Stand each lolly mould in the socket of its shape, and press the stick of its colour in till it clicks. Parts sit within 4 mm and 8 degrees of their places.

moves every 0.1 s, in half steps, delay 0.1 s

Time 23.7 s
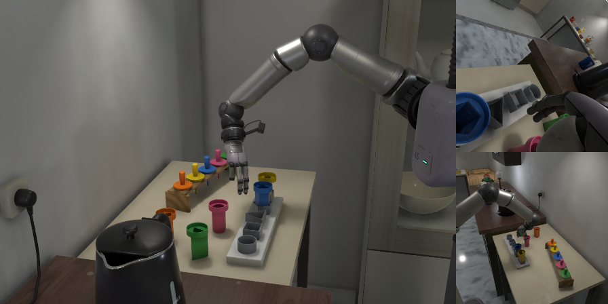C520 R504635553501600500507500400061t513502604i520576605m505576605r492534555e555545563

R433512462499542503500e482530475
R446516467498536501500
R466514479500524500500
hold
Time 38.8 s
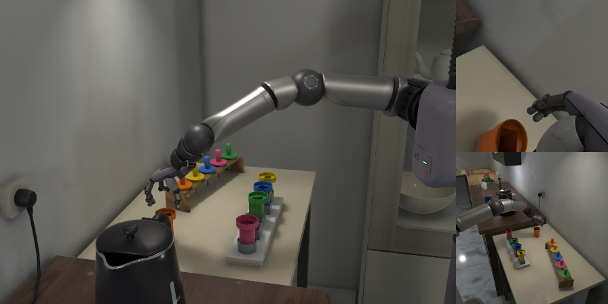C520 R458639534500600500407500538062t513502605i520577605m506576605r492534555e547570550

R504528499t500504500i500495500m500496500
R504528499t500505500i500494500m500495500
R502526499t500505500m500495500
R502518499t500505500i500495500m500495500
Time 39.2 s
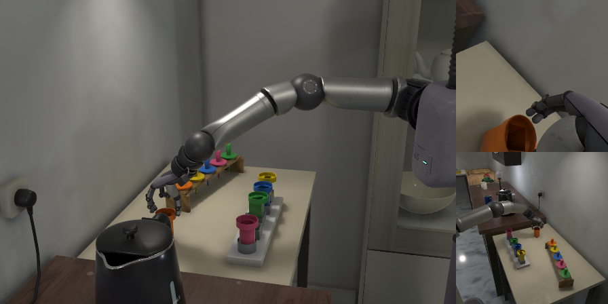C520 R458644534500600500407500538054t513505605i520572605m506572605r492534555e546573550

Rt500504500i500495500m500495500
Rt500504500i500495500m500495500
Rt500501500i500499500m500499500
R504500499t500507500i499498500m500498500r500500499
R504496499t500513499i499495500m500496499r500500497
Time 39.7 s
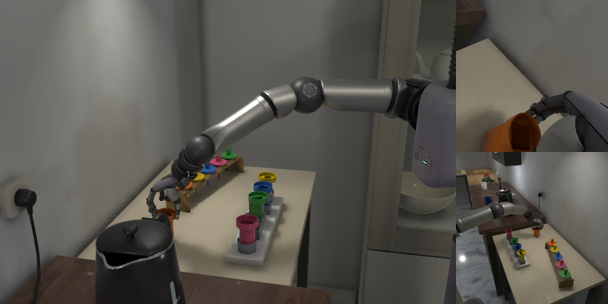C520 R458645534500600500407500538048t513508605i520568605m506568605r492534555e546574550

R508484499500502500500t501516499i499493500m500494499
R516470498500506500500t501514498m500493498
R543456494500512500500t501515498i499491499m500491498r500500498
R574452491500518500500r500500498e523392504
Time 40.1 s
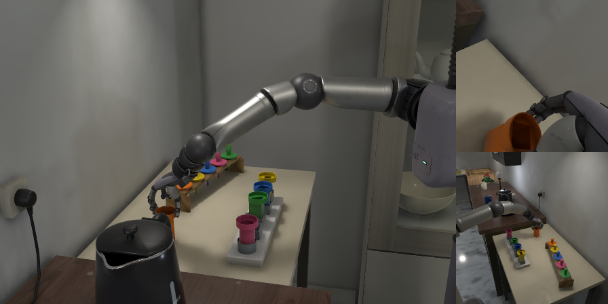C520 R459643533500600500408500539046t513510605i520568606m506568605r492534552e546572550

R601452490500522500500m500492499r500500498e535374497
R621454491500526500500
R632458491500528500500r500500498
R636462492502528499500
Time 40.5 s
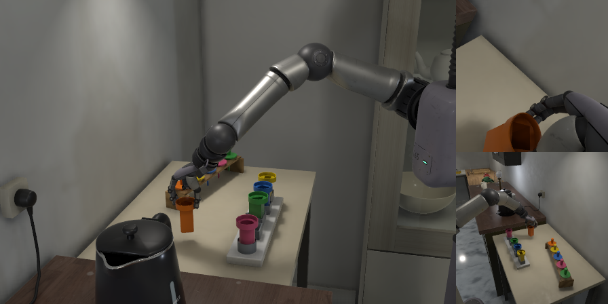C520 R474636532500600500413500549045t513510605i520568605m506568605r492534550e551554550

R638464489502528499500
R639468488502528499500r500501499
R637474487500528500500e563426473
R630482488499526498500e558438473
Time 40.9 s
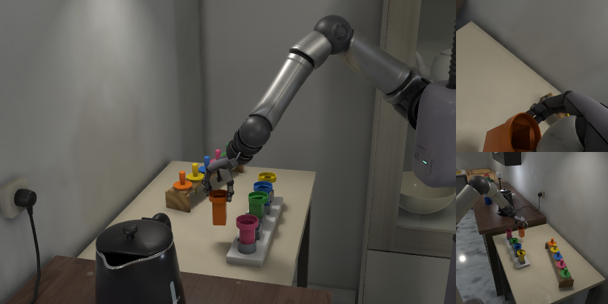C520 R495631530499600500422500562045t513510605i520568605m506568605r492534548e560538547

R608496490499522498500r500501499
R579508493501518497500
R547512494
R525508497
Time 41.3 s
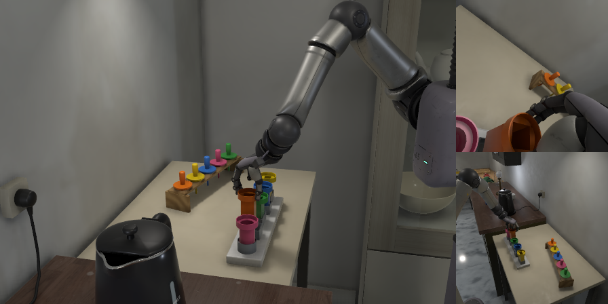C520 R511630529500600500429500571045t513510605i520568605m506568605r492535547e568530543

hold
hold
hold
hold
R500508500499502503500
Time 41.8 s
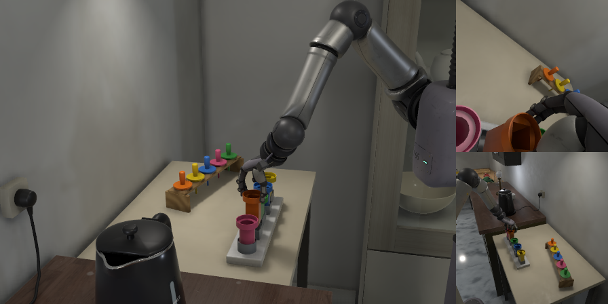C520 R513631529500600500431500572045t513510605i520568605m506568605r492535547e568530542

R500520500
R500530500499502503500
R500536500
R500538500
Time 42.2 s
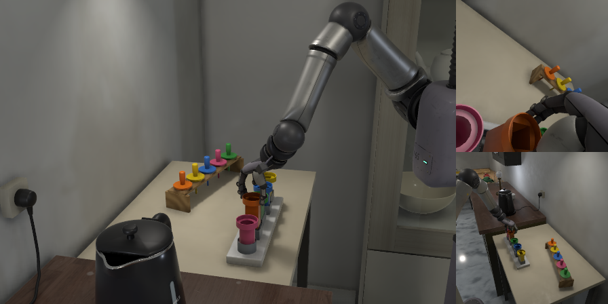C520 R513633529499600500431500573045t513510605i520568605m506568605r492535547e567531541

R501536497
R501526497
hold
hold
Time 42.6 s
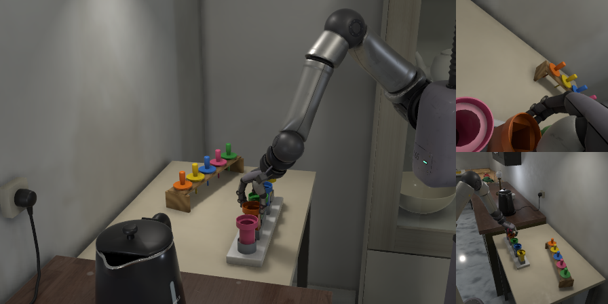C520 R513639529499600499431500573045t513510605i520568605m506568605r492535547e565535539

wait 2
Rt500508499i500496499m500496499
R502498499t499500500i500499500m500499500
R502496499t500499500i500502500m500502500
R500490500t500498500i500503500m500503500
R496474506t500497500i500504500m500504500
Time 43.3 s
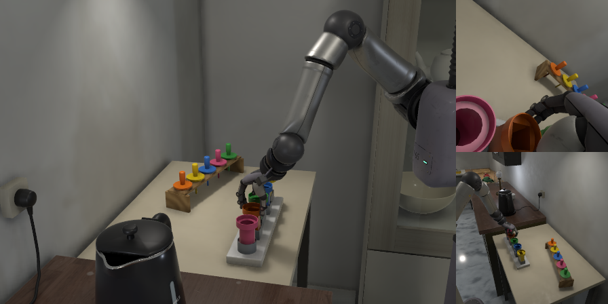C520 R512640529499600499431500573048t512508604i520568605m505569605r492535547e564535538

R489458515t500501500i500495500m500495500r500498508
R466450539500498500500i500495500
R444452565t500508500i500497500m500497500r500499506
R425462587500498500500t500503500i500497500m500497500e489500566
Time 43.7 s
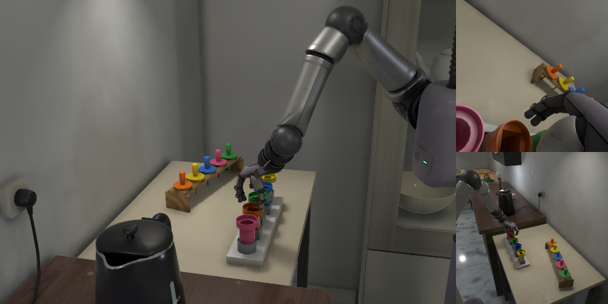C520 R511635531499600499431500573047t513507604i520567605m505567605r492533553e566532542

R413474601500498500500t500510500i500495500m500495500e482512569
R409482607t500504500i500495500e476524570
R405486608502498499500t500504500i500495500m500496500e472534571
R406488610t500500499i500499500m500499500e471540569
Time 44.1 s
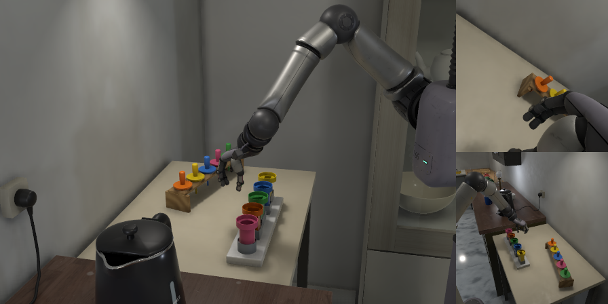C520 R498630545499600499430500572034t513515605i520562605m505562605r492534555e563533553

R406490610502496499500t500506499i499497499m500497499e470548566
R406492610t500503500i500499500m500499500
R405494608t500503500i500498500m500498500
R409498607501498502500t500507499i500496500m500496499r500501498
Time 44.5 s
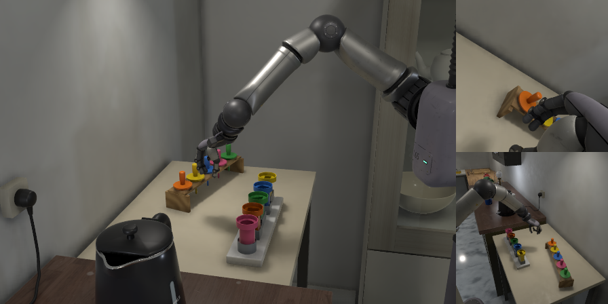C520 R482628562500600499429501571028t513519604i520559605m505559605r492534555e559541564

R413504603t500500501i500501500m500501500r500500501
R428510586501498502500i500502500m500502500r500500501
R448514565t500497501
R470512538
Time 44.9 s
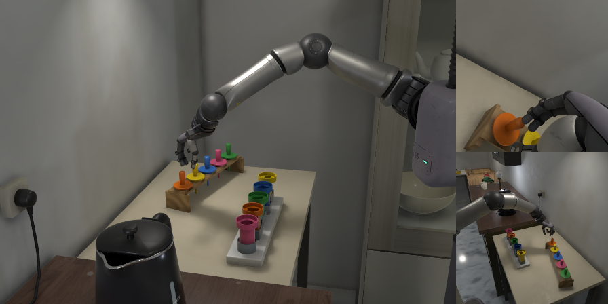C520 R468629579500600499429501570026t513520605i520559605m505559605r492534555e554553572

R486506518
hold
hold
hold
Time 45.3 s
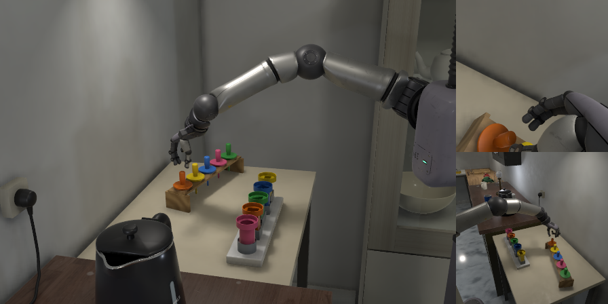C520 R464631584500600500428500570028t513519605i520560605m505560605r492534556e552558573

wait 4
R504496499
hold
hold
hold
R503510497
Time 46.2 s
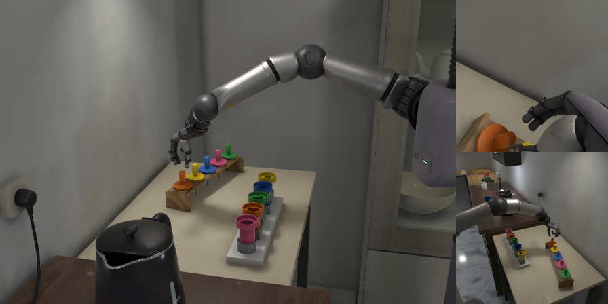C520 R464631584500600500428500570028t513519605i520560605m505560605r492534556e552558573

R503522497
R503532497
R501534497t500506499i500496500m500496500
R501534497t500507500
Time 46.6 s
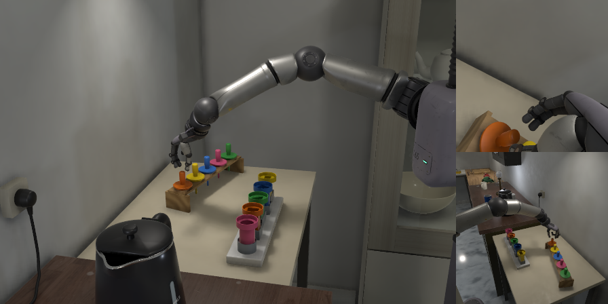C520 R464634584500600500428500570028t513519605i520560605m505560605r492534556e551560573

R503532497i500496500m500495500
R501522497t500504500i500495500m500495500
Rt500505500m500495500
R502504499t500505500i500495500m500495500
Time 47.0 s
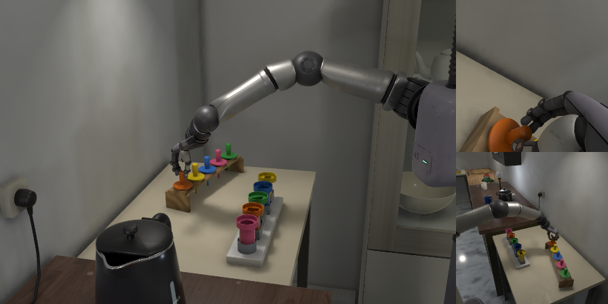C520 R464639583500600500428500570016t513526605i520555605m505554605r492534556e550563572

Rt500500499i500499500m500498500
Rt500505498i500498499m500499499
R502496499t501509497i499497499m500497498r500500498
R501476497500502500500t501513496i499495498m500496498
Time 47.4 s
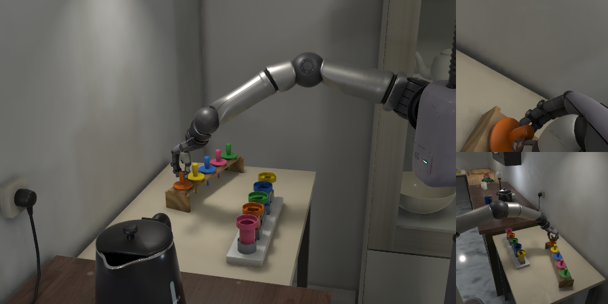C520 R464640583500600500428500570013t513527604i520552605m505552605r492534556e550563572

R501452497500504500500r500500497
R501426497500508500500t501511497m499495498
R505414496502510499500t501510497r500500498
R516420485502510499500r500500498e516450492
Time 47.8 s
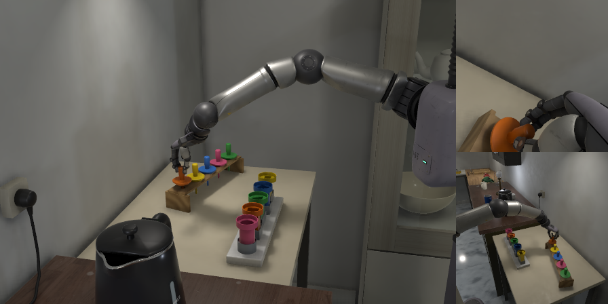C520 R464634583500600500430500571011t513529604i520552605m505552605r492534553e551561572

R529434469500510500500e520440486
R550450446500510500500r500500498
R569456424500512500500
R583462410500514500500r500500498
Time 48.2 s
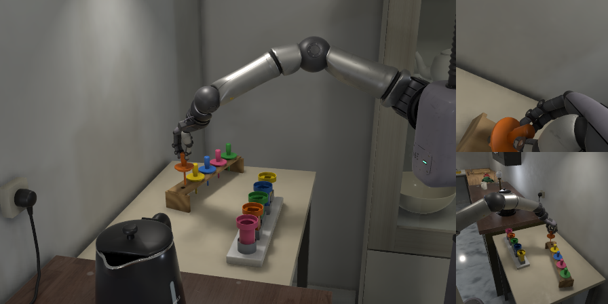C520 R467624580500600500434500575011t513529604i520552605m505552605r492534550e554552571

R592466400502516499500
R595470398502516499500
R597474396500516500500r500501499
R597476396499516498500e540442443
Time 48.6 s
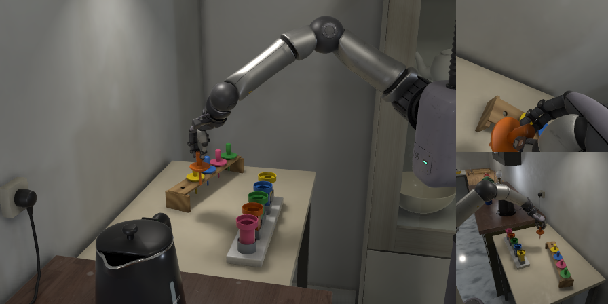C520 R480618565500600500440500580011t513529604i520552605m505552605r492534549e560539565

R596476394499516498500
R596478394499516498500
R596482394500516500500r500501499
R593488397500516500500
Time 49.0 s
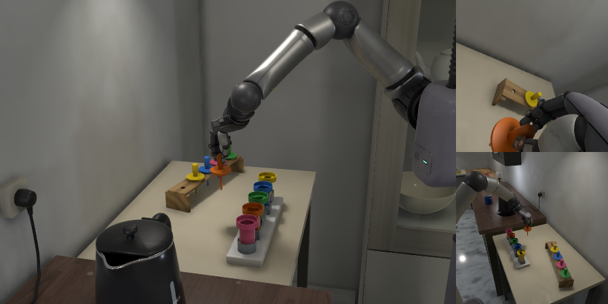C520 R495615549500600500447500585011t513529604i520552605m505552605r492535548e566530556

R589494403502514499500
R574504420501512497500
R556512440499510498500e514496458
R533512463
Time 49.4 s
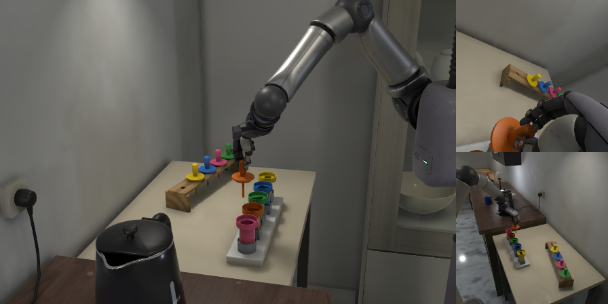C520 R509613533500600500454499589011t513529604i520552605m505552605r492536547e571526547

hold
R508504493
hold
hold
